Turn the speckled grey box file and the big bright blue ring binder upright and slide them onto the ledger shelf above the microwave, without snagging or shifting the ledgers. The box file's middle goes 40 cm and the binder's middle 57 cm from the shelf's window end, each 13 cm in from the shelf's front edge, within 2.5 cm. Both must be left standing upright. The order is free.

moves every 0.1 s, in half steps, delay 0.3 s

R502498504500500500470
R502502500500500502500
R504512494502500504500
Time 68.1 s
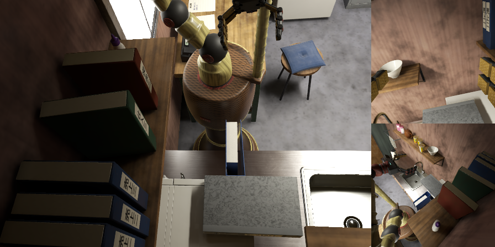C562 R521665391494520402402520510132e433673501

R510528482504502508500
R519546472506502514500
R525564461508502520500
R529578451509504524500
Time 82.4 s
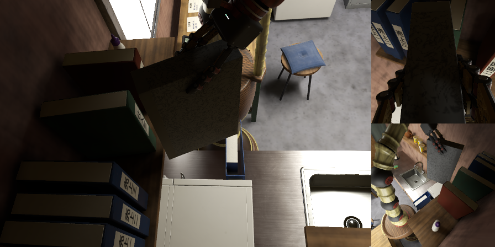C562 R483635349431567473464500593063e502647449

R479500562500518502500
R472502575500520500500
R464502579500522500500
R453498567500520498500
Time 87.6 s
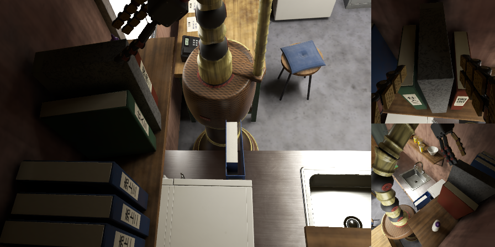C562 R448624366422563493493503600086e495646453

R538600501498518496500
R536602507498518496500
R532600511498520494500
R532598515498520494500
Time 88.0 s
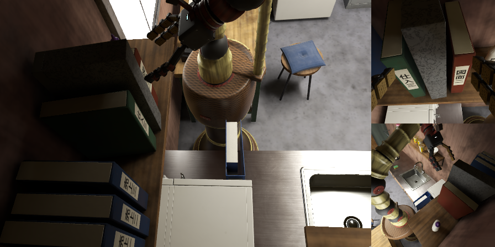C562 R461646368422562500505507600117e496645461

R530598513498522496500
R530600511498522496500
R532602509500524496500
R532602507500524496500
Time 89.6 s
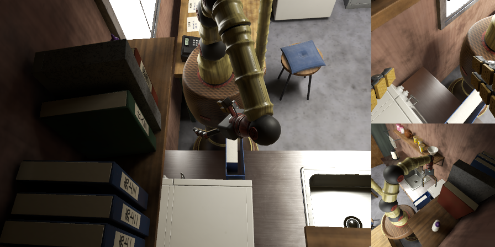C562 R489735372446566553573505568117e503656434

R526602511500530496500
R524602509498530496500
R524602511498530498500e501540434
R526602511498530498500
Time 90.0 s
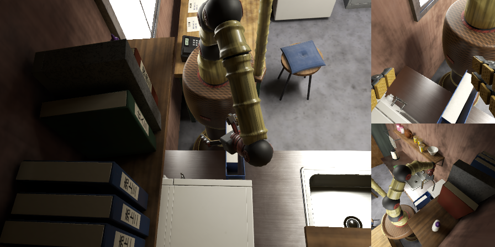C562 R495758373460566564586503550117e504663422

R526602511498530496500
R524604511498530496500
R524602511498528496500
R522600510498528496500
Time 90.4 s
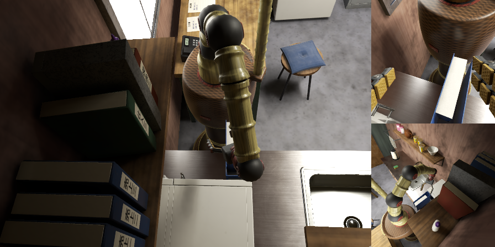C562 R501781374476566571596503529117e504671409

R520590508498526496500
R518574506496522498500
R512550506496516498500
R506528506498510498500
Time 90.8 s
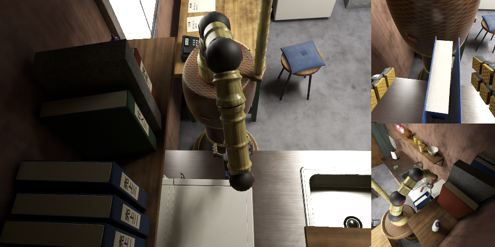C562 R506803375493566575600501508117e502682398

R502510504
R500502504
R500498504498500500500
hold
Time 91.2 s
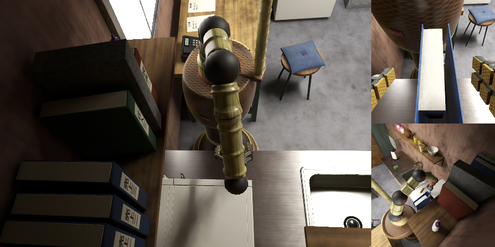C562 R509813376502566575600500497117e500688393

R498498504
R500504508
R502514512
R506532518
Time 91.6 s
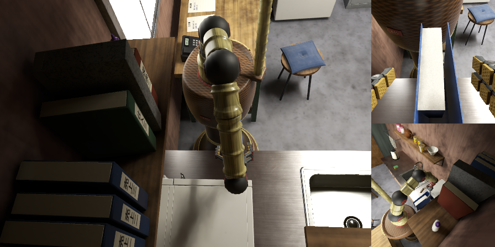C562 R509814376502567575600500497117e500688393

R507548524
R507558530
R505560532
R501554530
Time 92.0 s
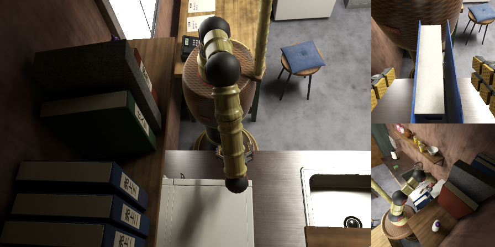C562 R510819378502566575600500497117e501690392

R499546526498502500500
R500532520
R500520514
R500508506
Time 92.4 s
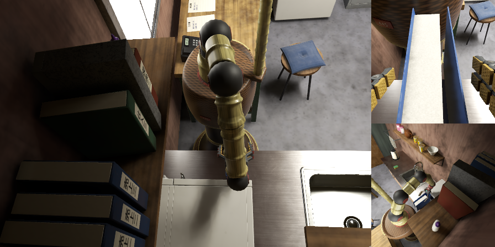C562 R511832384502566575600500497117e502697388

hold
R498496504
R498496504500500500460
R498496504500500500460
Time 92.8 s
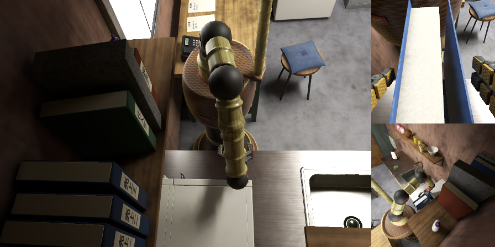C562 R511837386502567575600500497117e503700387

R498496504500500500460
hold
R500498504500500500460
R500498502500500500460
R500496502500500498460
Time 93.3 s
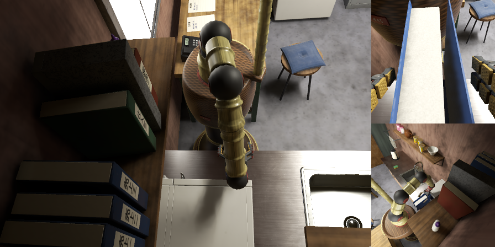C562 R511836386502567575600500497113e503700387

R498496502498500498460
R498496504498500500460
R500498504500500500460
R500496504500500500490
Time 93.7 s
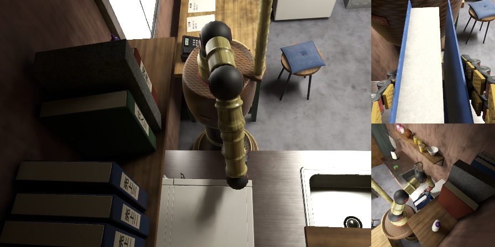C562 R511836386503566575600500497080e503700387

R500490504500500500490
R500482504500500500490
R500464504
R498452502
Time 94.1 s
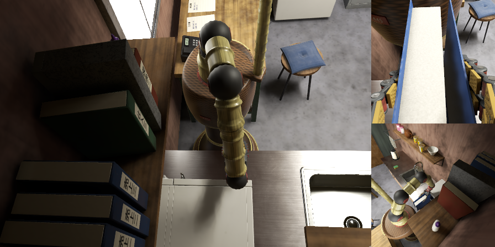C562 R511836385503567574600500497077e502700387

R498450500
R498462500
R498478500
hold
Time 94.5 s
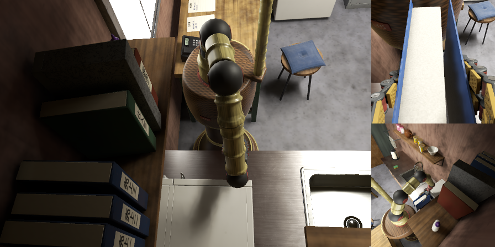C562 R511832386503566575600500497077e502696389

R500492500
hold
hold
hold
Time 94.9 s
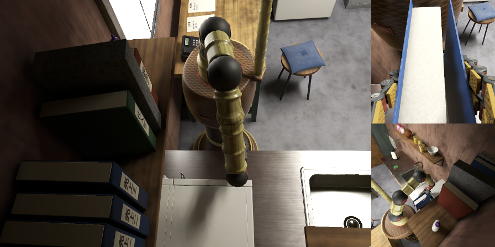C562 R511828386503566575600500497077e502694391

R498482506500496500500
R498468510500492500500
R498446516498486500500
R498424522500480500500
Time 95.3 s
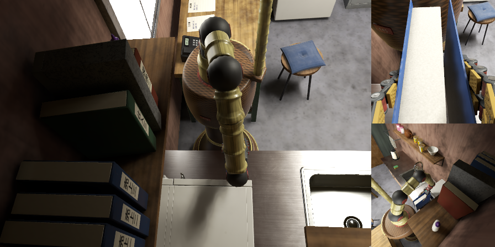C562 R511828386503567575600500497077e502693391

R496402522500472500500
R494390516500468498500
R494384504500464498500
R492382496500464500500
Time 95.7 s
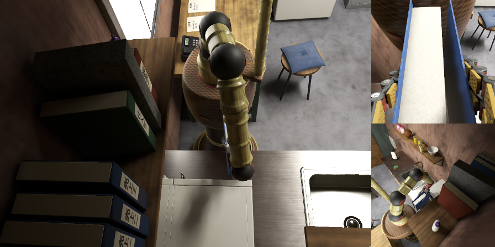C562 R511816389493566575600500510077e505686397

R492382488500464500500
R492382486500466498500
R494384484500466498500
R494384482498466500500
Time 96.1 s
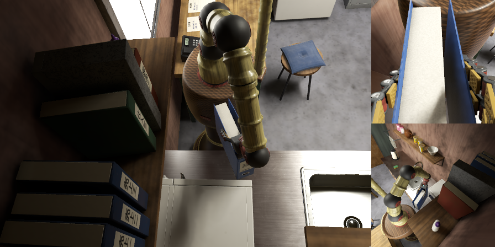C562 R509796391475566571594500533077e509673411

R497384476498466500500
R497386474500466500500
R497388470500466500500
R495390466498468500500
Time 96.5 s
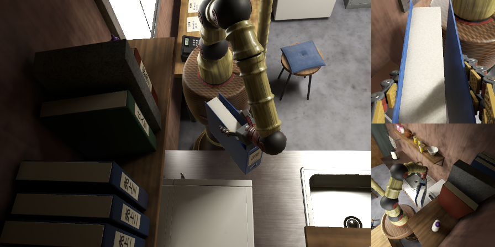C562 R508770386456566560580499559077e510663424

R497388464498470500500
R495390464498470500500
R495390462498470500500
R495390462498470500500
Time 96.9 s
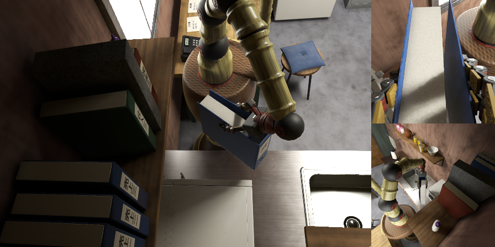C562 R507750380443566549565499576077e510657433

R495392460498470500500
R495394458498470500500
R493394458498472500500
R491394458498474500500
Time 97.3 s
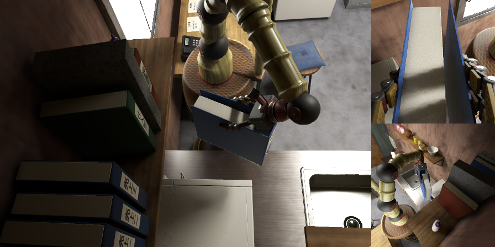C562 R506725371433566533543499590077e509653440

R489394456498474500500
R489394454498472500500
R487394456498474500500
R483396456498476500500
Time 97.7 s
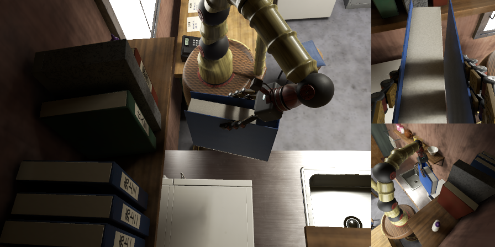C562 R504704361427566518523499597077e508651443

R479398454498478500500
R475400451496480500500
R469404451496482502500
R461410451496484502500
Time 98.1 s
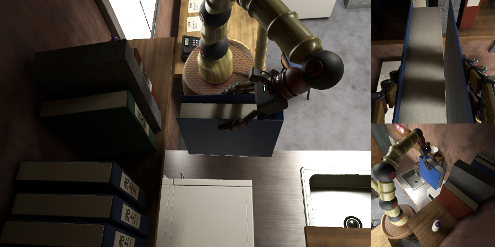C562 R501683350426567504503498600077e508650442

R455424457498490502500e505528446
R453440465498496500500
R462462477
R476474489
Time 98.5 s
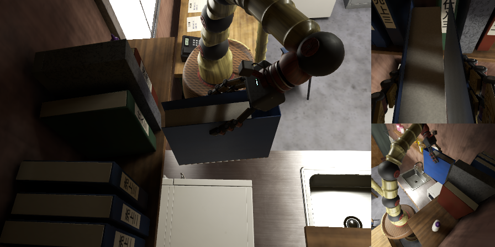C562 R494664338426567494491499600077e508651437

R490484502
hold
hold
hold
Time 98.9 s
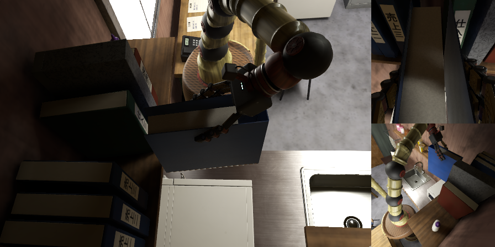C562 R487659332426566493490499599077e508654430

hold
hold
R498494504
R498494506
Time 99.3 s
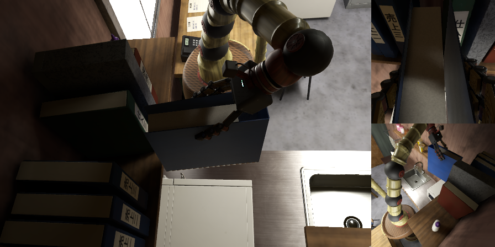C562 R487658333426567493490500599077e508654430

hold
R500490508
hold
hold
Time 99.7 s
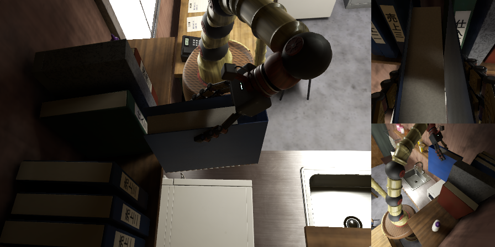C562 R487659332426566493490500599077e508654430

R490492500
R478492496
R460492489498502498500
R446490483498504498500
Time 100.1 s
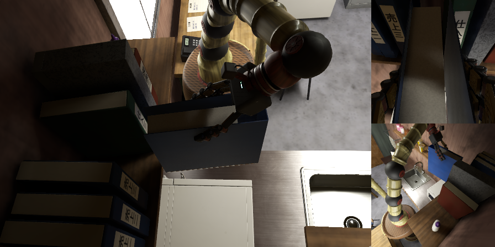C562 R487659332426567493490500599077e508654430

R436490483500504500500
R434492485500504502500
R434492491500504500500
R436490495500506500500
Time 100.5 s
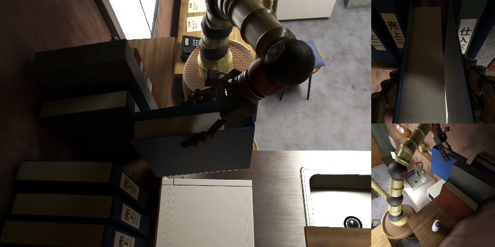C562 R480658329427568493491500600077e505655426

R436492499
R434496499498504500500
R432498501498504500500
R432498501
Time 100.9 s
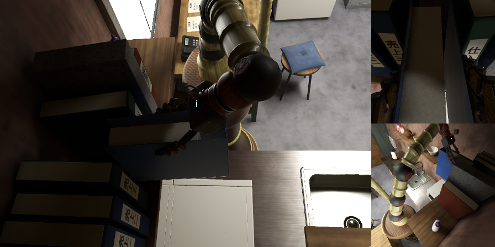C562 R463659324426567497495499600077e501657422

R434502501
R438502501
R452502503
R468502505
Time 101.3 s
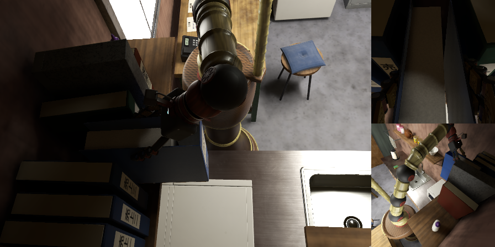C562 R449660323426567498497500600077e496658420

R486506508
R494512508500502498513
R500506508
R500504506502500498500
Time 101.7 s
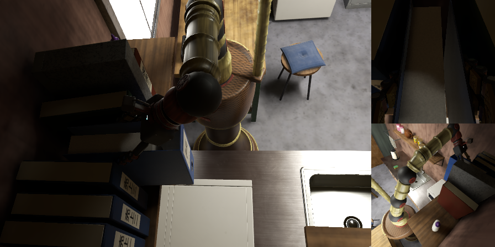C562 R439662322426567498497500600077e492657421

hold
hold
R498500502500500500500
hold
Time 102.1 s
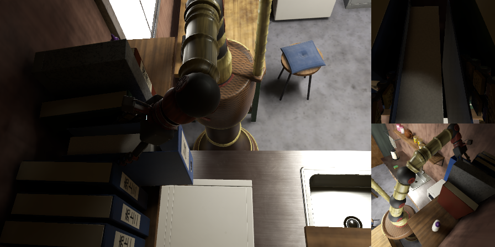C562 R439664323426567498498500600088e492657422

R506494504
R518492506
R538488507
R556486507500500502510
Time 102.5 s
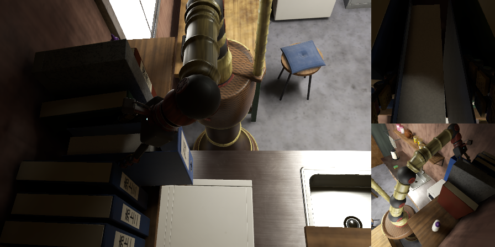C562 R439664322426567498498500600090e492657421

R570490506500500504500
R576500504500500504500
R574516506500500506500
R566530505500500506500
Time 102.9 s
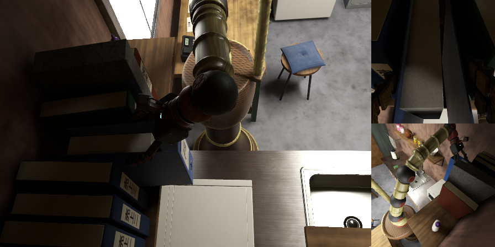C562 R446663322426567498498500600090e495658420

R552548507500500506500
R536560507500500506500
R518566506500500506500
R506560504500500504500
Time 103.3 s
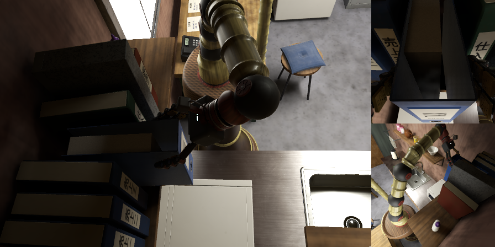C562 R463666322423563498497500600100e501657422

R500542504500500502500
R498524506
R498508506
R498500506
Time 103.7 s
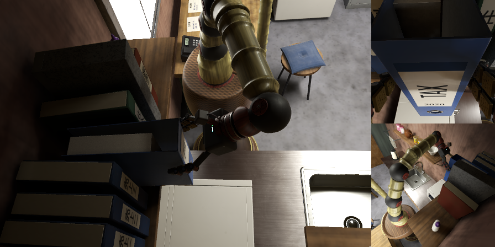C562 R468681323419559498498500600100e503656426

hold
hold
hold
hold
